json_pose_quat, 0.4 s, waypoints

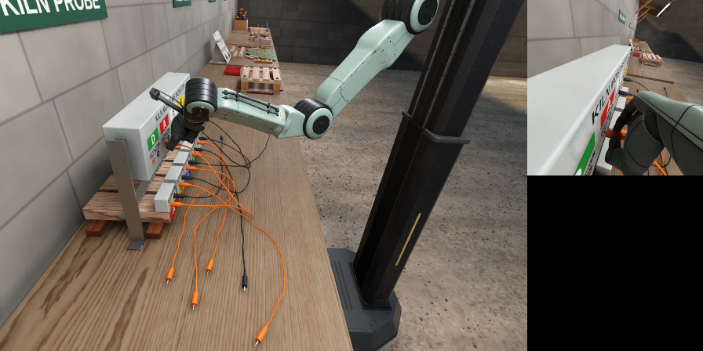R 744 158 217, 47 0 -88, -5 -100 -3, 0, tips 22 42 129, 25 67 131, 8 54 76, -13 51 67. Base. Camera 492 939 622, -3 -85 -53, -100 0 6
{"arm": {"position": [0.744, 0.158, 0.217], "rotation": [0.007, -0.970, 0.028, -0.243], "gripper": 0.000, "thumb": [0.022, 0.042, 0.129], "index": [0.025, 0.067, 0.131], "middle": [0.008, 0.054, 0.076], "ring": [-0.013, 0.051, 0.067]}, "base": [0.000, 0.000, 0.000]}

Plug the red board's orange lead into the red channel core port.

{"arm": {"position": [0.748, 0.158, 0.217], "rotation": [0.010, -0.970, 0.027, -0.241], "thumb": [0.022, 0.041, 0.129], "index": [0.024, 0.068, 0.131], "middle": [0.008, 0.053, 0.076], "ring": [-0.013, 0.051, 0.068]}}
